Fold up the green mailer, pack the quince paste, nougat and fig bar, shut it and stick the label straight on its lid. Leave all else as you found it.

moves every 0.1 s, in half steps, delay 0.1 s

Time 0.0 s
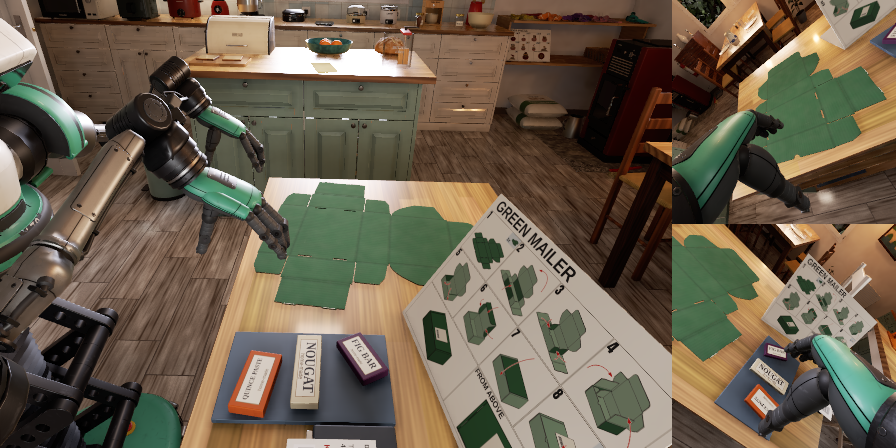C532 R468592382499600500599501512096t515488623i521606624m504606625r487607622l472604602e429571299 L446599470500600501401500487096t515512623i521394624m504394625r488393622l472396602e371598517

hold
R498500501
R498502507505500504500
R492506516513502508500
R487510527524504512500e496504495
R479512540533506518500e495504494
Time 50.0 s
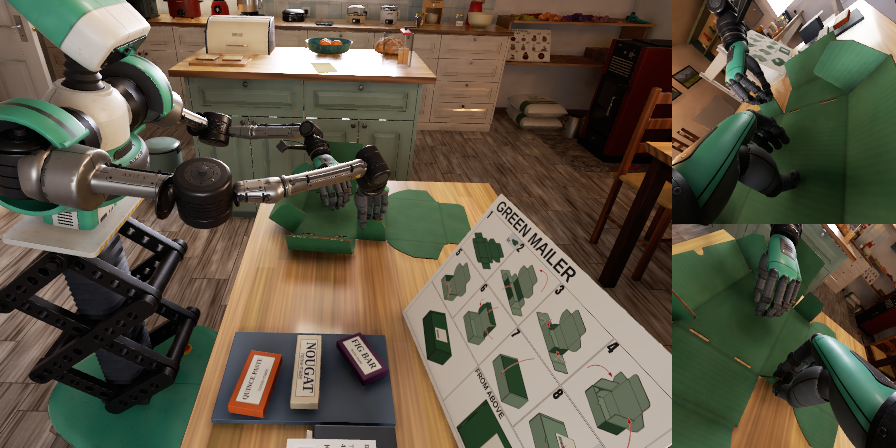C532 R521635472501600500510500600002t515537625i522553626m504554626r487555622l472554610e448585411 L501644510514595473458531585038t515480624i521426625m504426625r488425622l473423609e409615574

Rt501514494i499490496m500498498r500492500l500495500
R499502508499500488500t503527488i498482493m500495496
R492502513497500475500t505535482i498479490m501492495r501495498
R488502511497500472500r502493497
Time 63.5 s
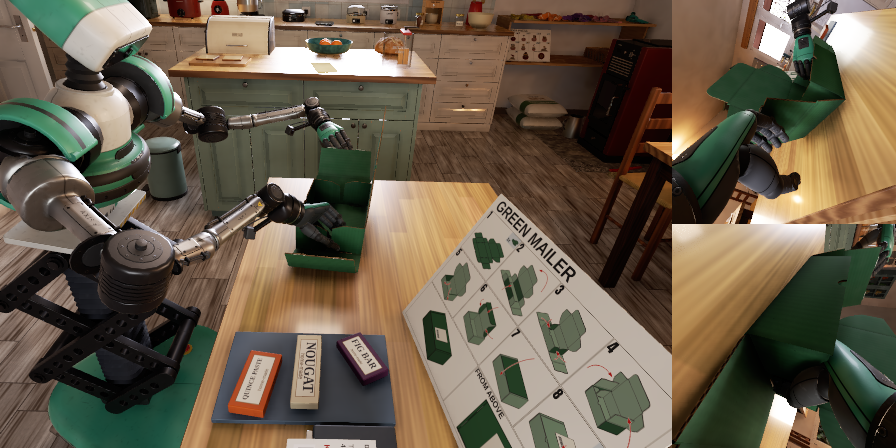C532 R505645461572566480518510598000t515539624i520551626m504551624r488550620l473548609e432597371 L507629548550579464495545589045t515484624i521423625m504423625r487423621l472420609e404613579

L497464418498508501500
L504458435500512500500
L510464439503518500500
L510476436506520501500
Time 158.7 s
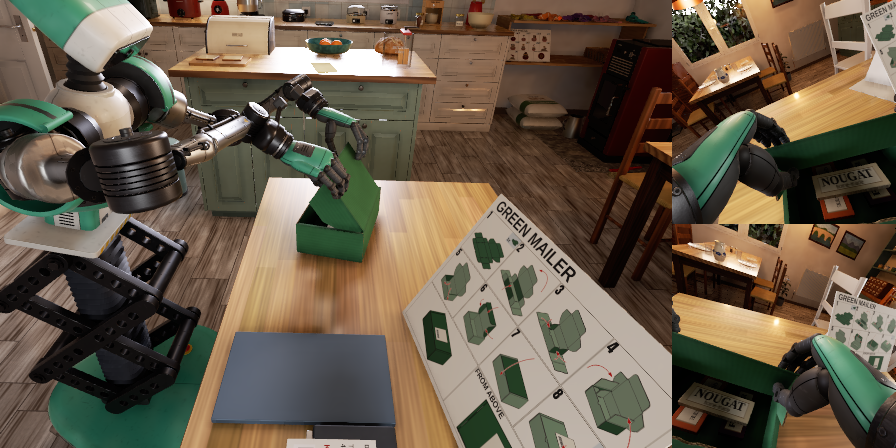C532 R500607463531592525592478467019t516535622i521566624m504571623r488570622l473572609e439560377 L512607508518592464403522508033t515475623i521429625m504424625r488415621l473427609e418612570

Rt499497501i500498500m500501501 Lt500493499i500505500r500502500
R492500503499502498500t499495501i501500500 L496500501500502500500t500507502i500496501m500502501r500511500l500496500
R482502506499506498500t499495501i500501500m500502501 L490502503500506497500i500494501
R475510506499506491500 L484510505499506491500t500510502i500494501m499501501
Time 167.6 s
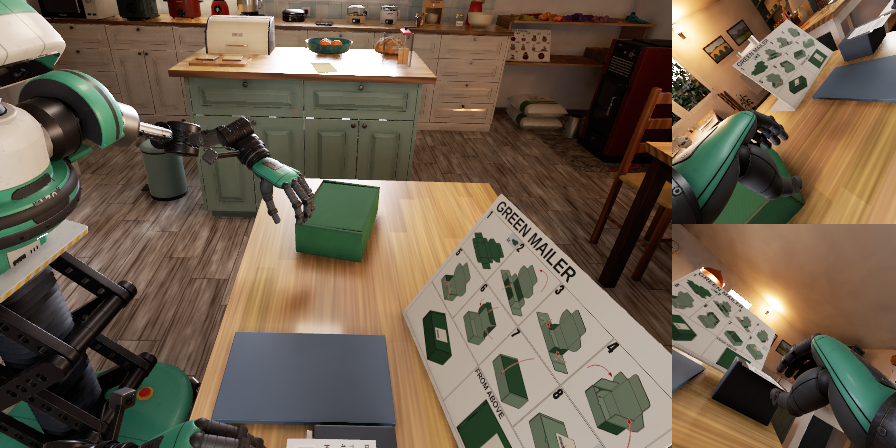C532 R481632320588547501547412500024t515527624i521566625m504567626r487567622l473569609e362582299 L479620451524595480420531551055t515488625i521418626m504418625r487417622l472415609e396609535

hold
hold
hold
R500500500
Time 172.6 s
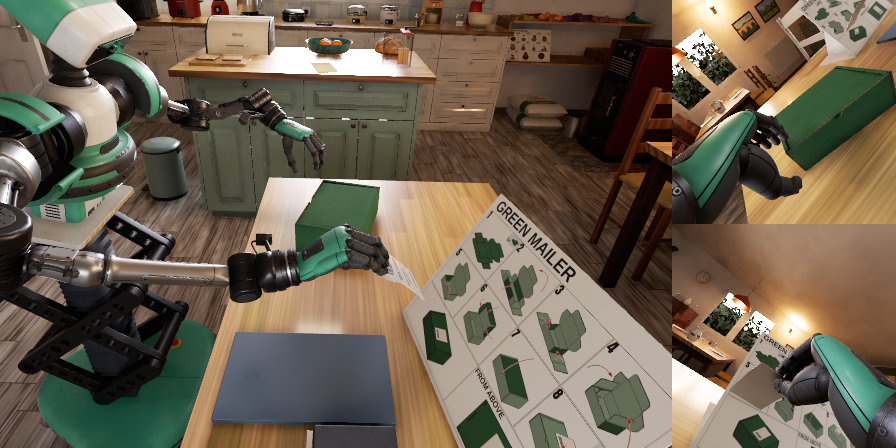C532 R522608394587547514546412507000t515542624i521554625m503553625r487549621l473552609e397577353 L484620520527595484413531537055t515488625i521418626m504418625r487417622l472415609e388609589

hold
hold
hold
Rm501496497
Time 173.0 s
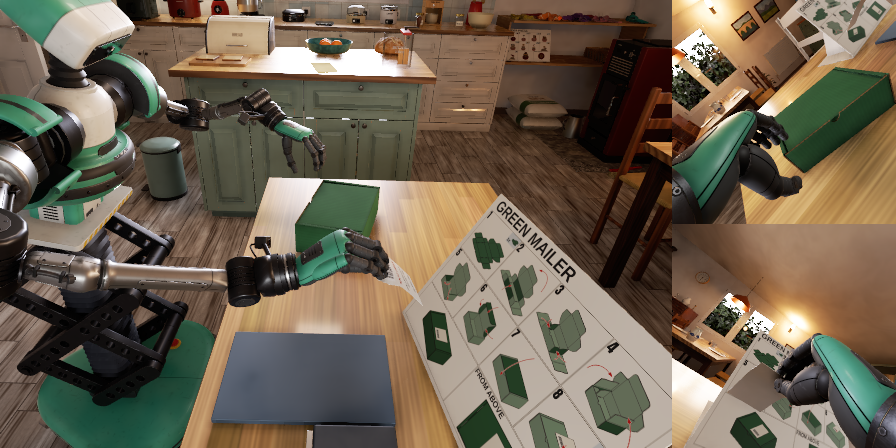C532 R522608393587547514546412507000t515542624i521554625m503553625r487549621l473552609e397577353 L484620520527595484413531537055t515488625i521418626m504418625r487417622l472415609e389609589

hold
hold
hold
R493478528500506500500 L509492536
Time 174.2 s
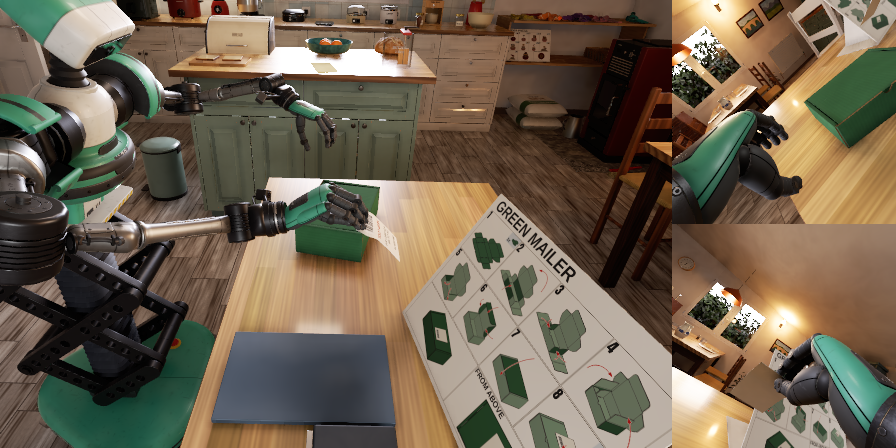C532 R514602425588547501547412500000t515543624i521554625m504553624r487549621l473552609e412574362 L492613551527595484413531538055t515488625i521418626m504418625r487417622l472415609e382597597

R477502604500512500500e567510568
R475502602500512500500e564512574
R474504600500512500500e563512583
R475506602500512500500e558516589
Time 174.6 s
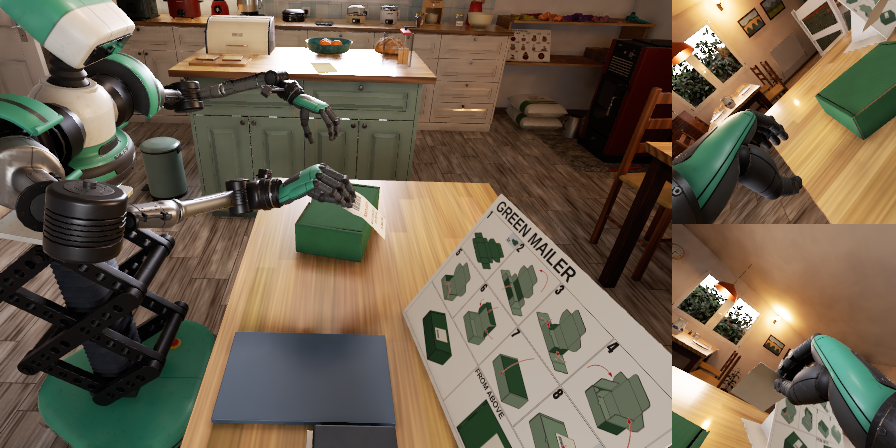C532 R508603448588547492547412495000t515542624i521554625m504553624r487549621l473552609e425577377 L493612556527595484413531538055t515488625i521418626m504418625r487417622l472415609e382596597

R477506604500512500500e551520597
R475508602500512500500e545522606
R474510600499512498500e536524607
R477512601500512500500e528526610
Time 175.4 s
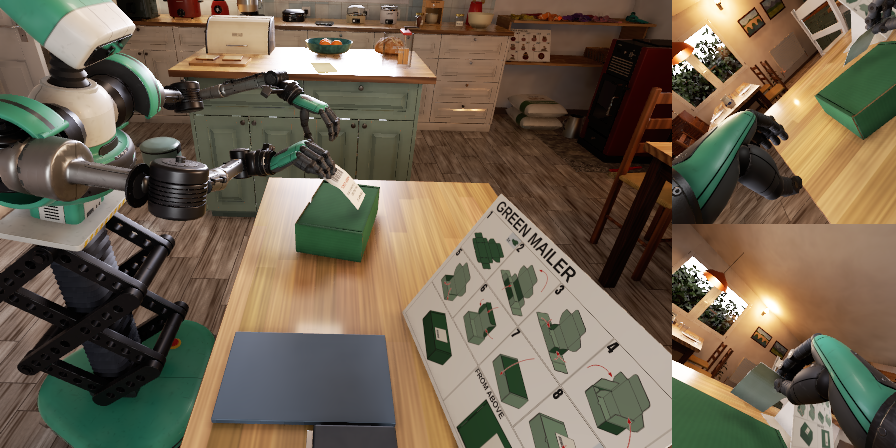C532 R500607482586547479546412489000t515542624i521554625m504553624r487549621l473552609e436584413 L493612556527595484413531537055t515488625i521418626m504418625r487417622l472415609e382596597

hold
hold
hold
hold
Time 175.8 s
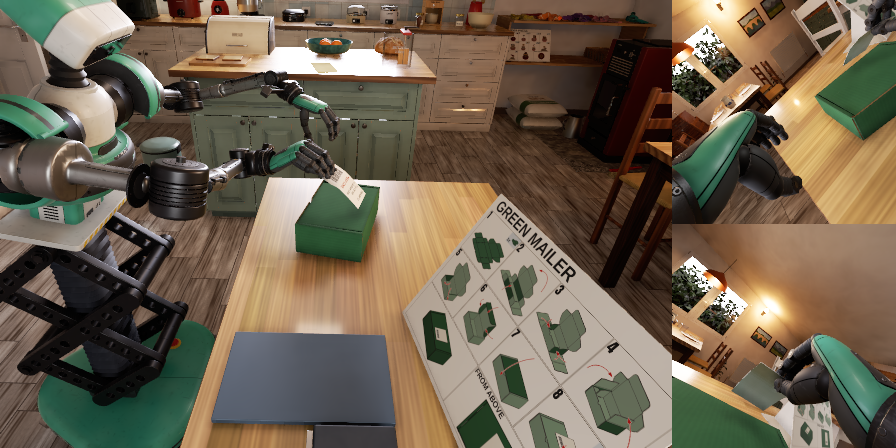C532 R500607482586547479546412489000t515542624i521554625m504553624r487549621l473552609e436584413 L493612556527595484413531537055t515488625i521418626m504418625r487417622l472415609e382596597

R500498500 L501500502
hold
hold
hold
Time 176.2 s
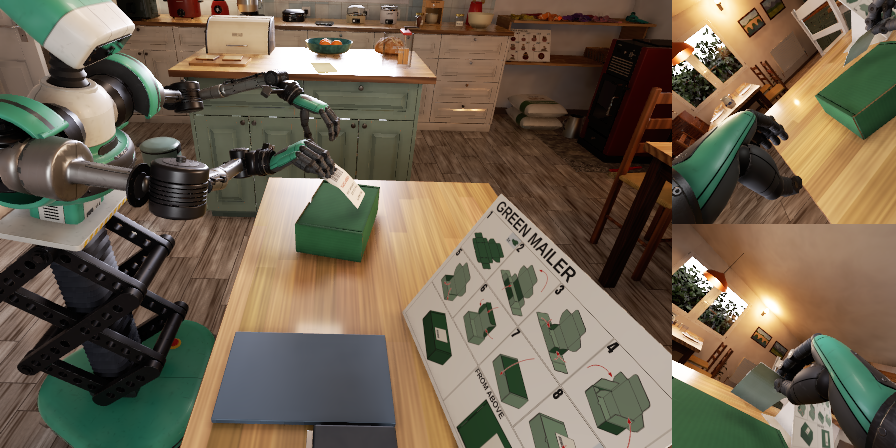C532 R500607482586547479546412489000t515542624i521554625m504553624r487549621l473552609e436584413 L493612556527595484413531537055t515488625i521418626m504418625r487417622l472415609e382596597

R496526501501494502500
R492552499501490504500
R487554499500492507500 L499500498
R482538503501496509500
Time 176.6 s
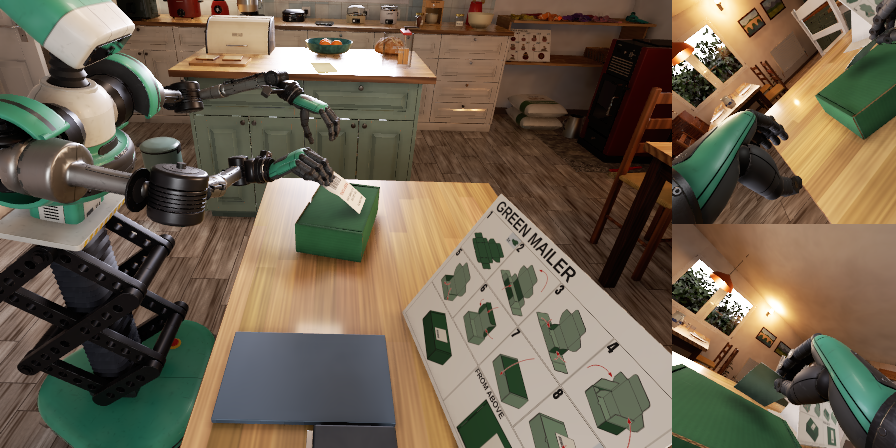C532 R499614482585549483549413491000t515542624i521554625m504553624r487549621l473552609e436588411 L493612556527595484413531537055t515488625i521418626m504418625r487417622l472415609e382596597

R481530504503500510500e500508503
R485532503502500513500
R490532503503500518500
R493532500504500522500t500505498i500496498m500497499
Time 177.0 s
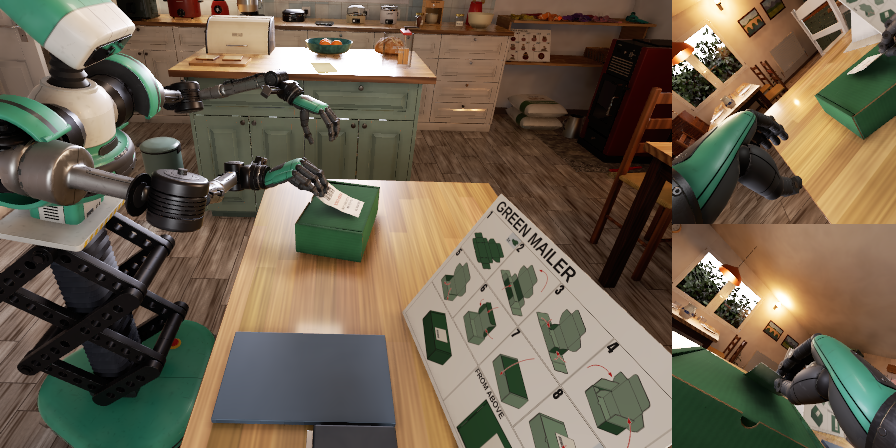C532 R495621483580557485557418490000t515542624i521554625m504553624r487549621l473552609e435590411 L493612556527595484413531537055t515488625i521418626m504418625r487417622l472415609e382596597

R497518500505500521500t500502500i500499500m500499500
R504504499505500521500t500499500i500501500m500501500r500501500
R509496499504500526500t500499500i500501500r500502500l500502500
R510496497505500531500t500498500i500502500m500502500r500503500l500503500e502486489
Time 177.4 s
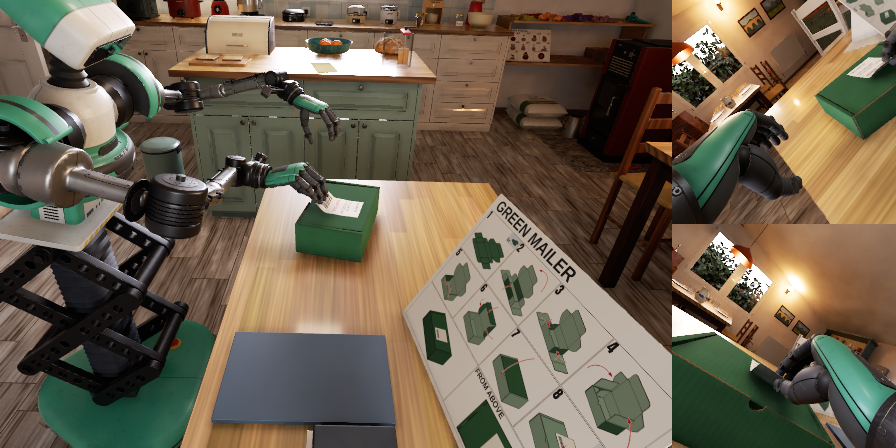C532 R495624483570570487569429487000t515542624i521555625m504554624r487550622l473552609e435591409 L493612556527595484413531537055t515488625i521418626m504418625r487417622l472415609e382596597

R512496496506500535500t500497500i500503500m500503500r500503500l500504500
R515496497507500537500t500491500i500506500m500506500r500507500l500506500
R515498497507500537500t500484500i500512501m500512501r500513500l499512500
R512500496506500535500t499476500i500516501m500516501r500517500l498517500
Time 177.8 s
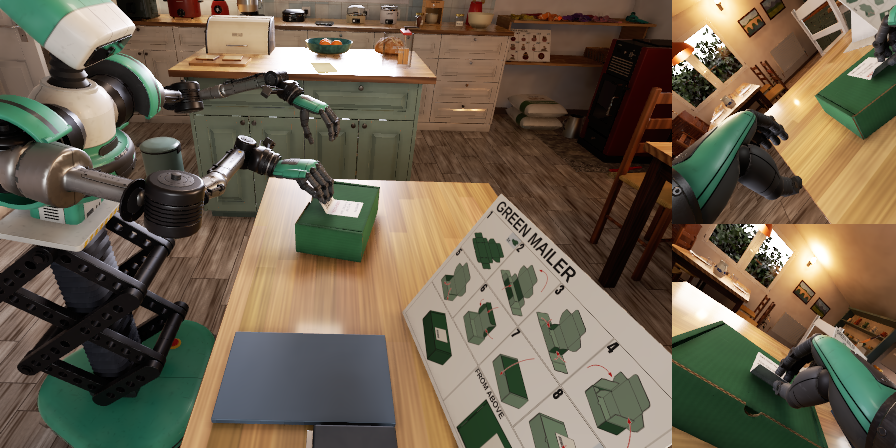C532 R497624483550586490585449484011t516535624i521561625m504560624r487557621l473559609e435589407 L493612556527595484413531537055t515488625i521418626m504418625r487417622l472415609e382596597

R514502495506500535500t499476499l500514500
R515502497509500536500t499482498i500506500r500510500l501510500e501490502
R515504497509500536500t498489498r500506500l501505500
R513504498508500534500t499495499
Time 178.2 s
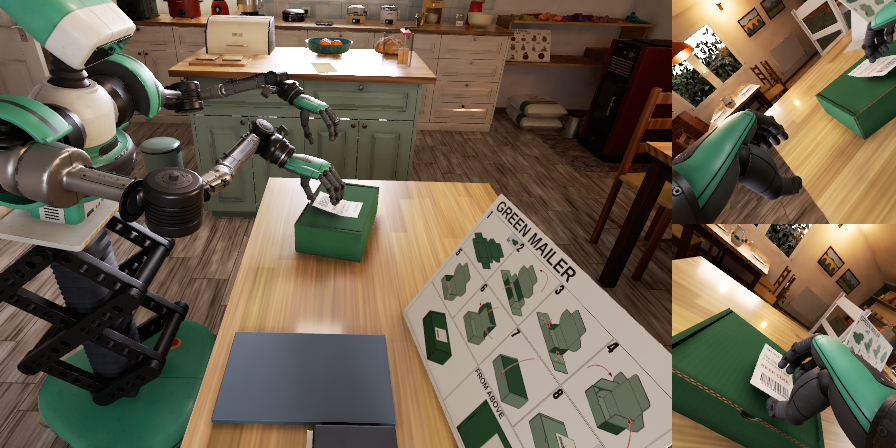C532 R500625482526596495595473482046t516512623i521573626m504573625r487572622l473575609e435587408 L493612556527595484413531537055t515488625i521418626m504418625r487417622l472415609e382596597

R510506497506500535500t499499500
R512506496506500535500t499502501
R510508497507500537500t499505501
R506508498508500534500t499498501i500508500m500508500r500508500l500507500
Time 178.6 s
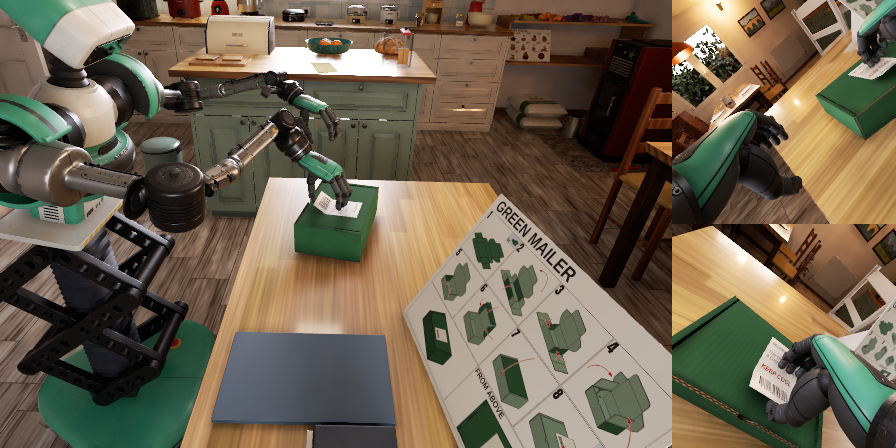C532 R501627482498600501598502481048t514511623i521573626m504573625r487574622l473576609e436587411 L493612556527595484413531537055t515488625i521418626m504418625r487417622l472415609e382596597

R502506499504500519500t500492501i500513500m500514500r500513500l500513500
R497508500t500487500i500519499m500515500r500514500l500512500
R493508500t500486500i500521499m500513500r500510500
R494510499t501496500i501519499m500511500l500504499
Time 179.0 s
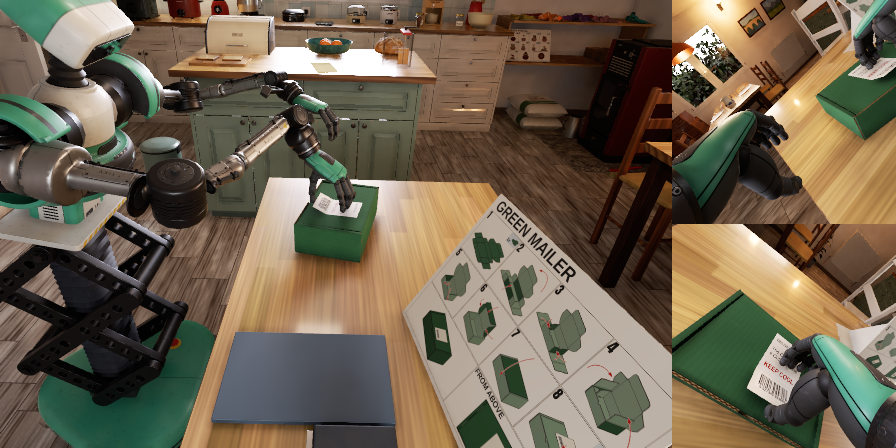C532 R500626482493600502598507482070t514501624i521586625m504586625r487588622l472589609e436587412 L493612556527595484413531537055t515488625i521418626m504418625r487417622l472415609e382596597

R496510498t501503500i501514499m500509500
R496510498499502498500
R493510498t500503500i500505499m500505501
R493508498i500499500
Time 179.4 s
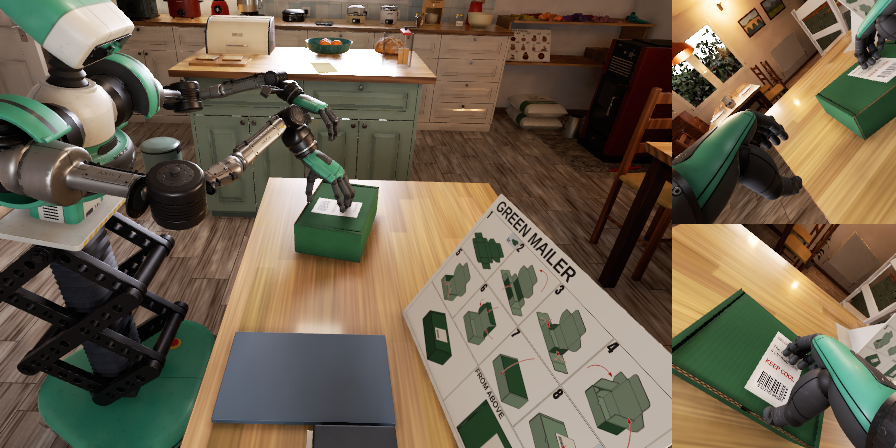C532 R499627482494600502598506481077t515503624i521599624m504591624r487590622l472592608e436587412 L493612556527595484413531537055t515488625i521418626m504418625r487417622l472415609e382596597

R494508499i500492502
R494508499500500500500i500491502m499501502
R492508499
R492510499i500496500m499499502
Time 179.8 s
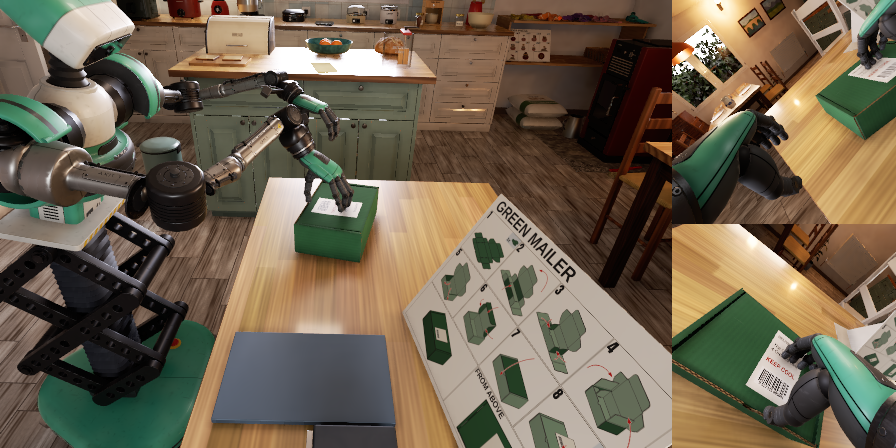C532 R498627483496600502598505482074t515504624i521591626m504595625r487590622l472592608e436588411 L493612556527595484413531537055t515488625i521418626m504418625r487417622l472415609e382596597

Rm499497501
Rm499495501
Rm499493501
Rm499492501
R496506498500500503500m499491501
R496490498m499490501e502488499
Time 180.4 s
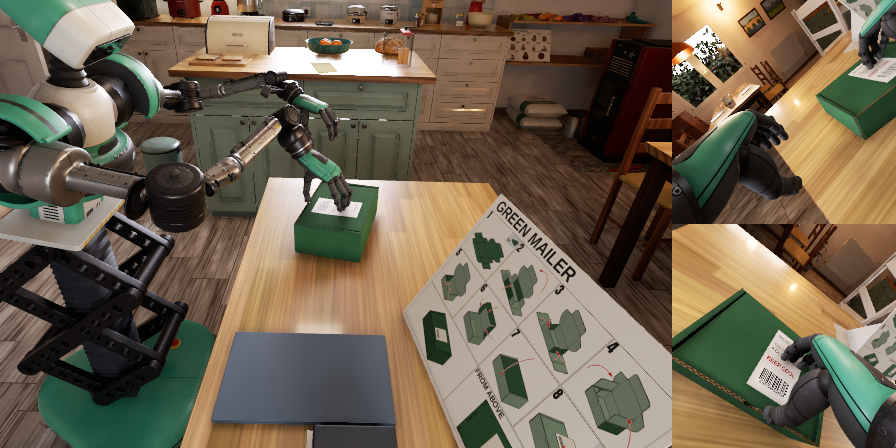C532 R497626483496600501598504482073t515504624i521589625m504595625r487590622l472592608e436588411 L493612556527595484413531537055t515488625i521418626m504418625r487417622l472415609e382596597

R503474498498502501500m499491500e504480502
R530474490499506496500m500497499e504480509
R551490485499510491500m501502499
R543508488499508491500m501504500
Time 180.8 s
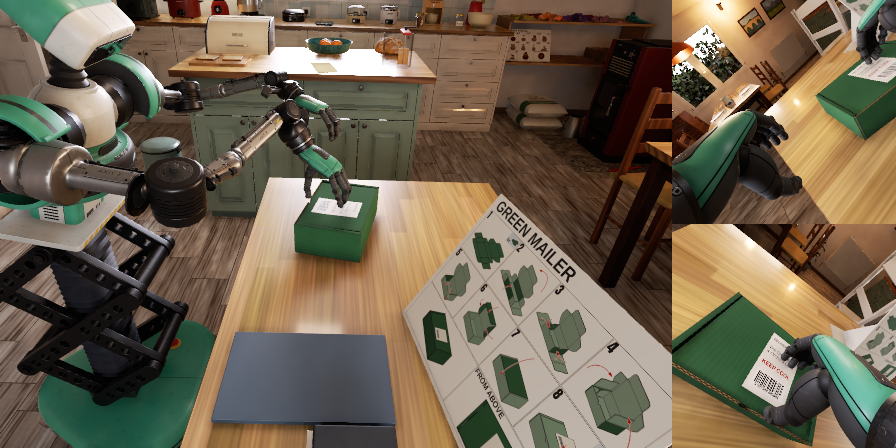C532 R501623481497600501598503479069t515504624i521589625m503585626r487590622l472592608e436584412 L493612556527595484413531537055t515488625i521418626m504418625r487417622l472415609e382596597

R516520495
R502526499m500502500
R499520498
R500496500
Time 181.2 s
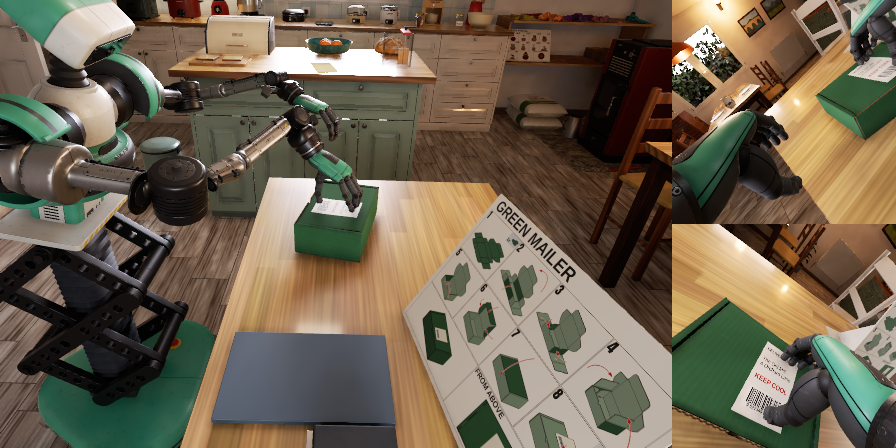C532 R505627480500600500597500477070t515504624i521589625m504589625r487590622l472592608e436586413 L493612556527595484413531537055t515488625i521418626m504418625r487417622l472415609e382596597

R494474502
R473472507
R445486513
R429496515e498504484
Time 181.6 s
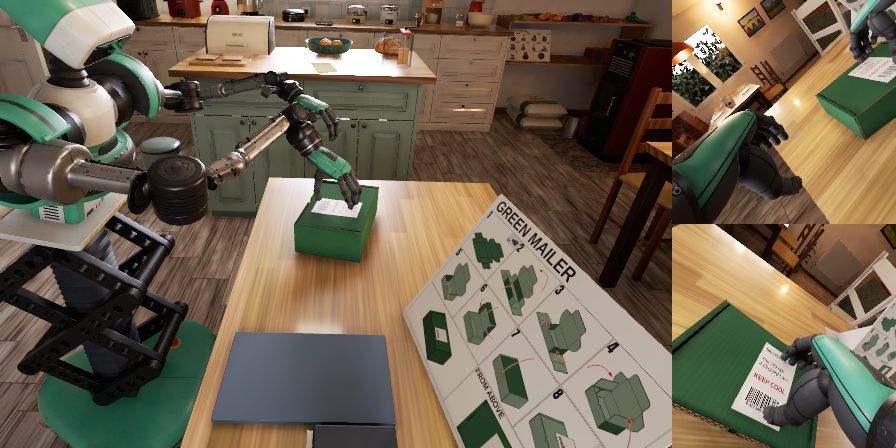C532 R502623481500600500597500477071t515504624i521589625m504590625r487590622l472592608e436586411 L493612556527595484413531537055t515488625i521418626m504418625r487417622l472415609e382596597

R432498515e499502488
R457508512
R484520505
R498526501
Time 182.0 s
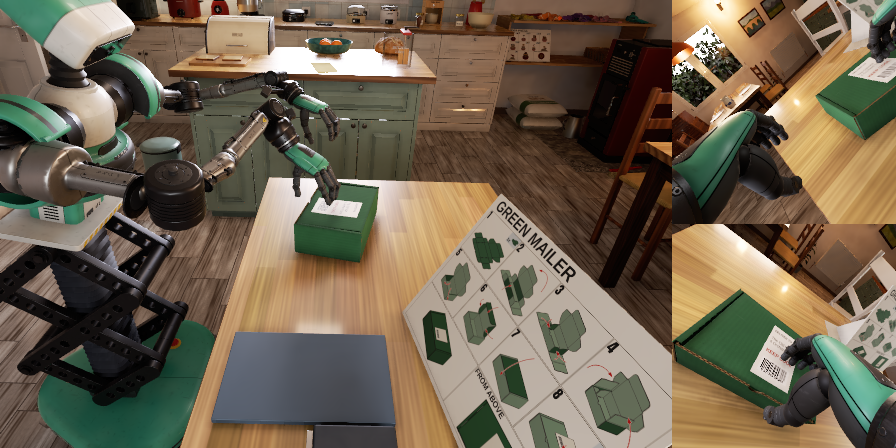C532 R490624484501600500597499477071t515504624i521589625m504590625r487590622l472592608e436587410 L493612556527595484413531537055t515488625i521418626m504418625r487417622l472415609e382596597

R500526500
R500516500
hold
hold
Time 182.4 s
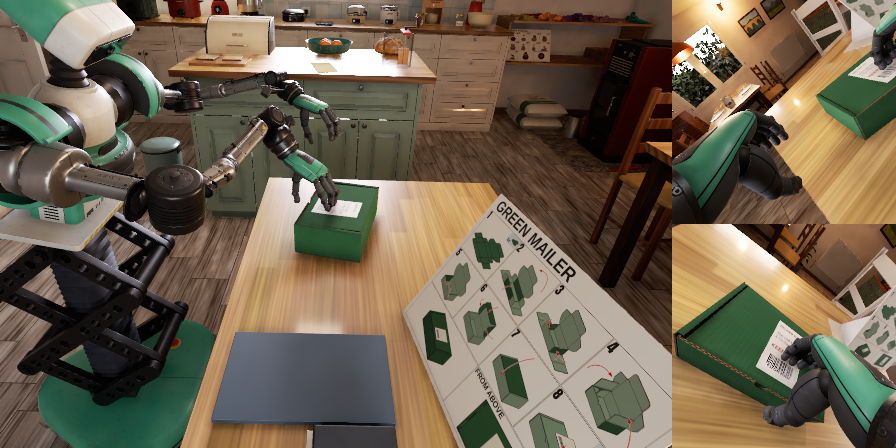C532 R490627484501600500597499477071t515504624i521589625m504589625r487590622l472592608e436588410 L493612556527595484413531537055t515488625i521418626m504418625r487417622l472415609e382596597

hold
R499470498
R494436495i499500500
R479420481e503464480
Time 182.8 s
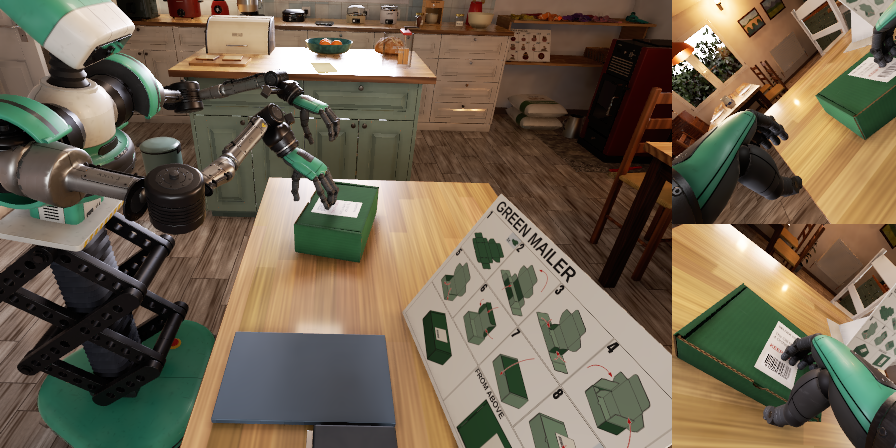C532 R490622484501600500597499477071t515504624i521589625m504590625r487590622l472592608e436586410 L493612556527595484413531537055t515488625i521418626m504418625r487417622l472415609e382596597

R460434465
R446450453
R438462446i501500500
R434472444e484476435
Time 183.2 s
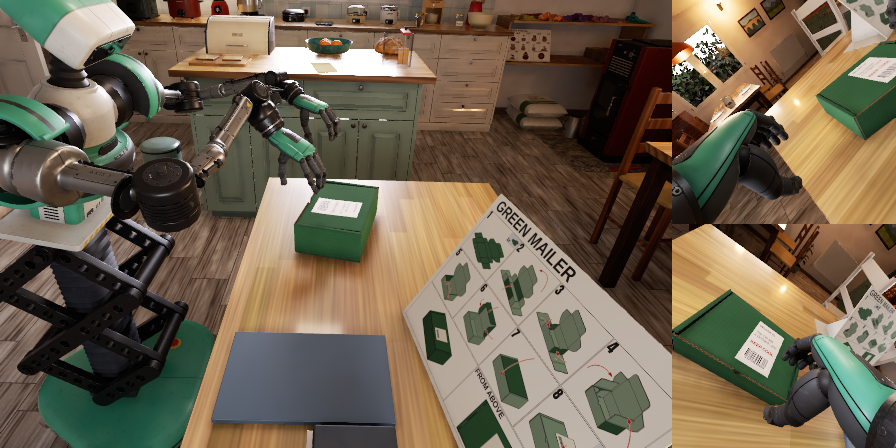C532 R480611475501600500597499477071t515504624i521589625m504590625r487590622l472592608e435583400 L493612556527595484413531537055t515488625i521418626m504418625r487417622l472415609e382596597

R433476442e480456428
R432478441e474446427
R432478441e468446429
R432480441e462444431
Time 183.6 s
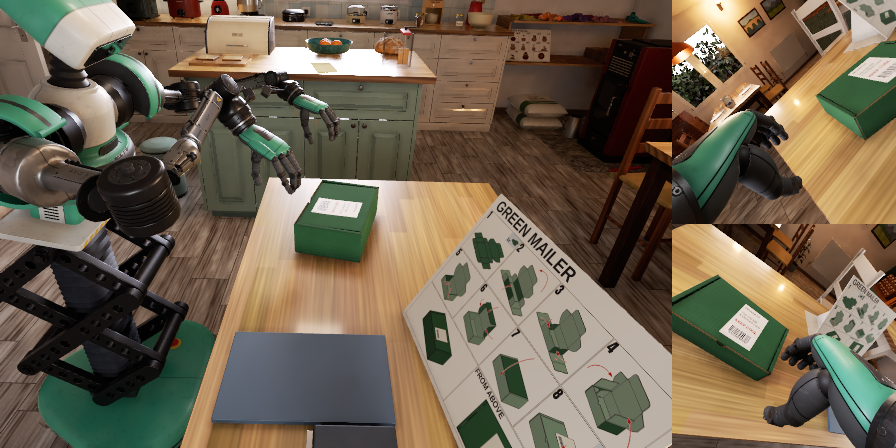C532 R467606463501600500597499477071t515504624i521589625m504590625r487590622l472592608e430573386 L493612556527595484413531537055t515488625i521418626m504418625r487417622l472415609e382596597

R437480444e460448438
R458488463e472466461
hold
R497500500
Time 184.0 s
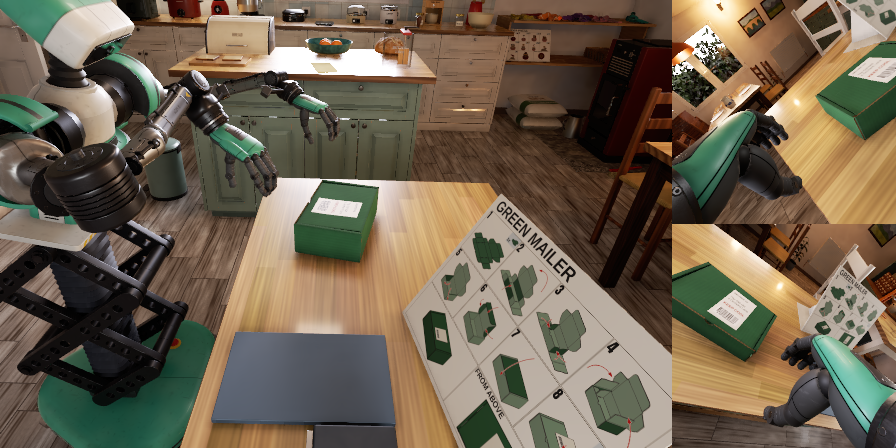C532 R458603455501600500597499477071t515504624i521589625m504590625r487590622l472592608e424566377 L493612556527595484413531537055t515488625i521418626m504418625r487417622l472415609e382596597

hold
hold
hold
R499500498
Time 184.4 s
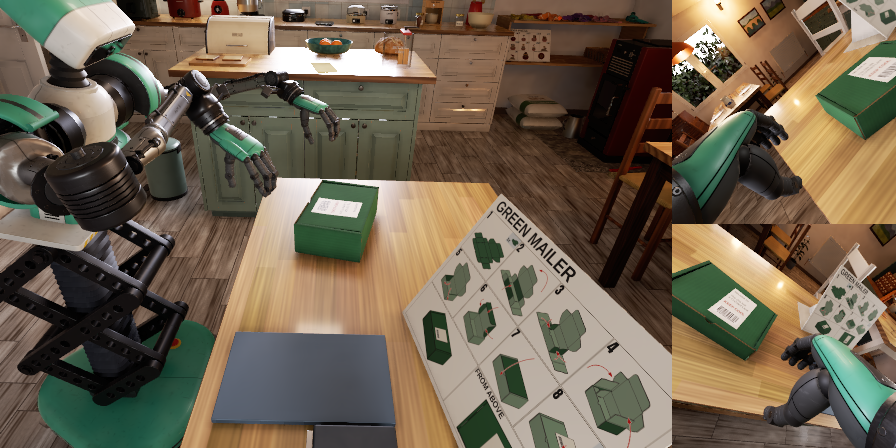C532 R458603456500600500597500477071t515504624i521589625m504590625r487590622l472592608e424566377 L493612556527595484413531537055t515488625i521418626m504418625r487417622l472415609e382596597

R499498498
hold
hold
hold
R522510526
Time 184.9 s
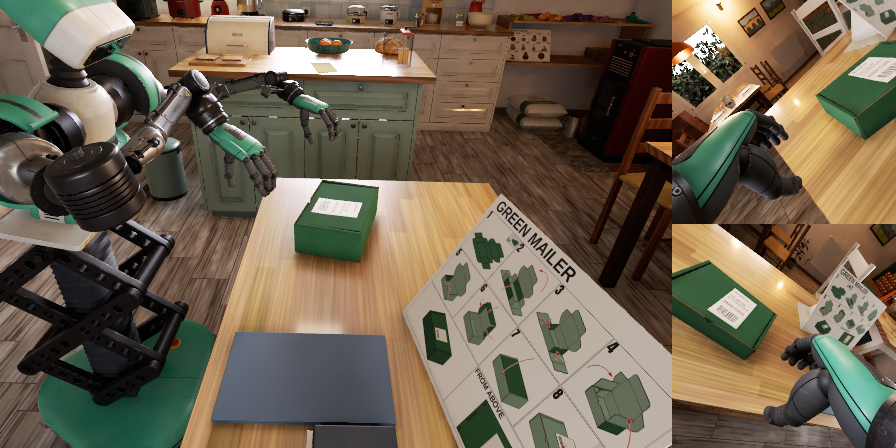C532 R458603456500600500597500477071t515504624i521589625m504590625r487590622l472592608e424566377 L493612556527595484413531537055t515488625i521418626m504418625r487417622l472415609e382596597

R546518553
R559524571
R562522571
R561524570
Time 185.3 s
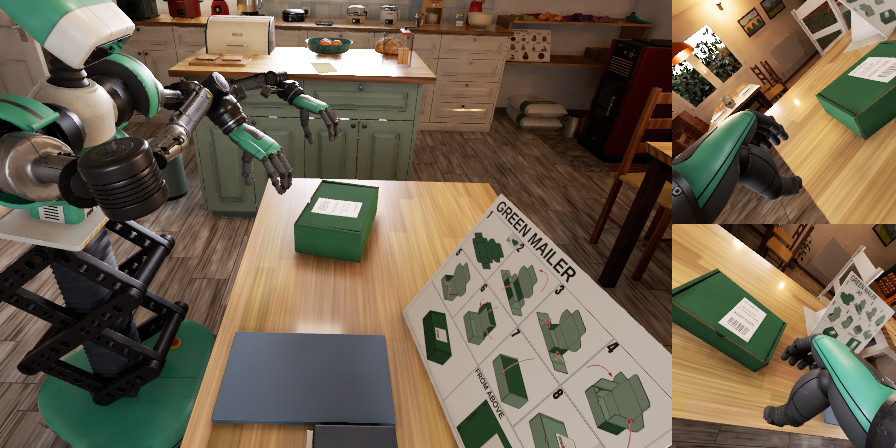C532 R468607468500600500597500477071t515504624i521589625m504590625r487590622l472592608e431567389 L493612556527595484413531537055t515488625i521418626m504418625r487417622l472415609e382596597

R557524568e525504568
R557530568e522504571
R554536564
R543554548
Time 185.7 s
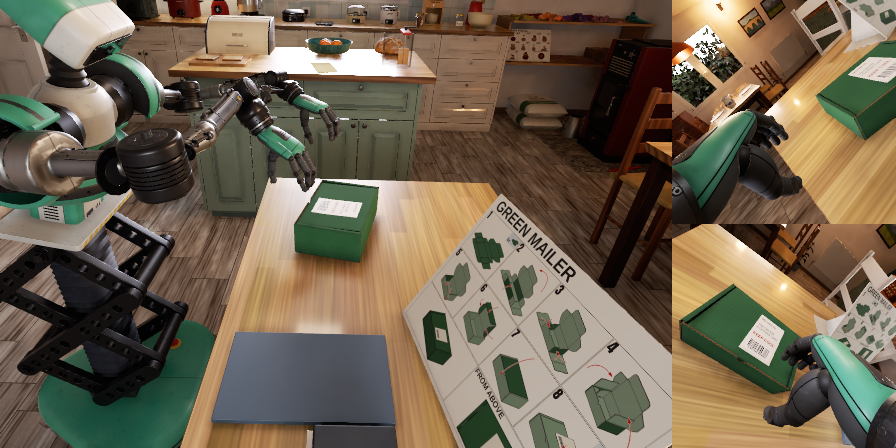C532 R480614481499600499597501477071t515504624i521589625m504590625r487590622l472592608e436569404 L493612556527595484413531537055t515488625i521418626m504418625r487417622l472415609e382596597

R527566530
R512560513
R504542505
R500532500
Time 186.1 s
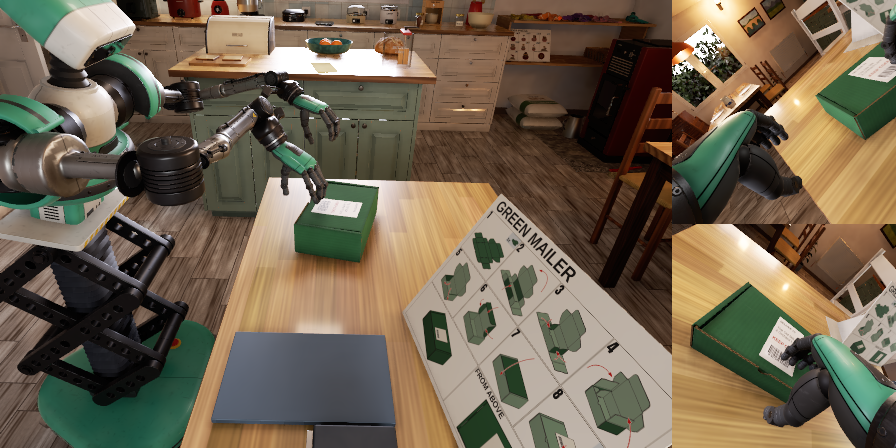C532 R484625485500600500597500477071t515504624i521589625m504590625r487590622l472592608e437575408 L493612556527595484413531537055t515488625i521418626m504418625r487417622l472415609e382596597

R500528500
R500518500
R499510498
hold
